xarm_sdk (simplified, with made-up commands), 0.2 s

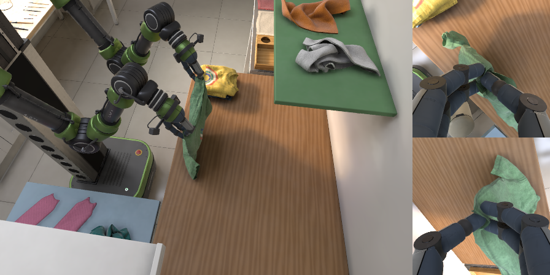R 605 -171 1107, 34 0 -94, -89 34 -32, 0, tips 0 -3 141, 12 8 145, -12 7 145. L 604 77 1107, 34 0 -94, 70 -67 25, 0, tips 0 8 146, 12 -5 147, -12 -4 148. Base. Camera 731 -569 1766, -8 51 -86, 99 15 0
right.set_servo_cartesian([605.1, -171.3, 1106.7, -161.1, 6.6, -108.5])
right.set_gripper_position(0)
right.move_thumb(0.0, -3.1, 140.7)
right.move_index(11.5, 7.6, 144.9)
right.move_middle(-11.5, 7.4, 144.7)
left.set_servo_cartesian([603.8, 77.5, 1107.5, 164.8, -13.3, 50.0])
left.set_gripper_position(0)
left.move_thumb(0.0, 7.6, 145.8)
left.move_index(11.5, -5.0, 146.7)
left.move_middle(-11.5, -4.3, 148.0)
base.move(0.0, 0.0, 0.0)

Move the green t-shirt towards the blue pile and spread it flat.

right.set_servo_cartesian([626.8, -170.9, 1091.0, -161.8, 6.2, -108.6])
right.move_thumb(0.0, 9.7, 133.7)
right.move_index(11.5, -6.5, 137.8)
right.move_middle(-11.5, -6.7, 137.6)
left.set_servo_cartesian([625.0, 77.3, 1091.6, 165.3, -12.9, 49.9])
left.set_gripper_position(4)
left.move_thumb(0.0, -18.3, 130.4)
left.move_index(11.5, 13.9, 136.2)
left.move_middle(-11.5, 18.4, 135.2)
